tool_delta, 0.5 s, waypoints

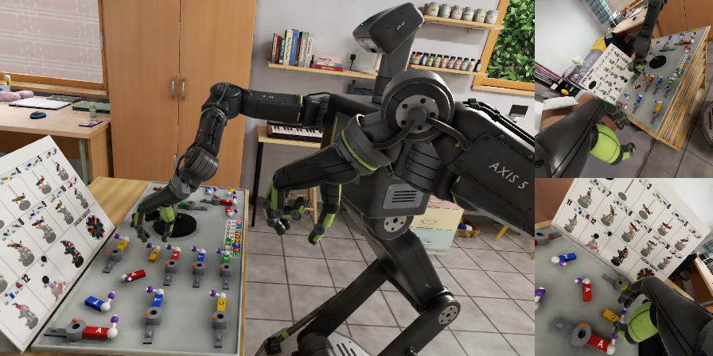R -226 473 717, 1 100 -1, -100 1 0, 31, tips 15 24 124, 24 70 125, 7 70 125, -10 40 66, -21 39 59. L 71 237 411, 0 100 0, 89 0 -46, 31, tips 15 -24 125, 24 -70 126, 6 -70 125, -10 -40 66, -21 -39 59. Base. Camera 547, 4 37 93, 99 -11 0

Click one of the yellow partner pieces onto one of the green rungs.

R496503509500498499501t500499500i500500500m500500500r500500500l500500500 L500500500t500500500i501500500m500499500r500500500l499500499 B500500500
